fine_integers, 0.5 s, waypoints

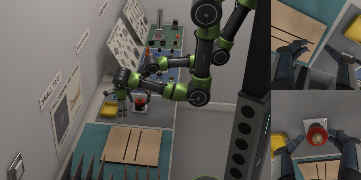R 471 141 58, -4 -2 -100, -86 -51 4, 67, tips 0 -42 145, 12 42 147, -12 42 147. L 420 348 120, -5 4 -100, 75 -66 -7, 44, tips 0 31 145, 12 -30 146, -12 -30 146. Base. Camera -560 1462 1170, 53 -66 -53, -78 -62 0
47125,14085,5828,26930,-15395,-317,6675,0,-4182,14535,1151,4203,14666,-1151,4203,14666,41996,34825,11973,-28043,-12735,458,4375,0,3117,14531,1152,-2968,14646,-1151,-2967,14645,0,0,0

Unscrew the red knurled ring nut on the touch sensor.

47045,13907,5806,17498,-25720,-640,6697,0,-4216,14537,1152,4235,14662,-1151,4263,14661,41953,34841,11975,-28038,-12733,464,4375,0,3071,14537,1152,-3041,14678,-1152,-3040,14678,25,-9,0
